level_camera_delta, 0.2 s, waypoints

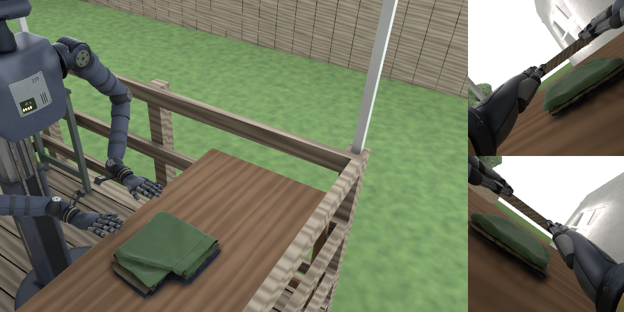R -424 1141 1072, 62 75 -24, 68 -66 -31, 29, tips 56 104 74, 26 144 97, 4 153 102, -18 144 98, -40 122 86. L -322 1141 1233, 48 75 -46, -57 66 49, 30, tips 56 -104 74, 27 -143 97, 4 -153 102, -18 -145 98, -40 -124 84. Base. Camera 1224, 1 59 81, 100 -2 0

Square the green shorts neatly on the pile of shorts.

R510500495500500500499t501500500i500500500m500500500r500500500l500500500 L510500495499500499499t500500500i500500500m500499500r500500500l500500500 B500500500
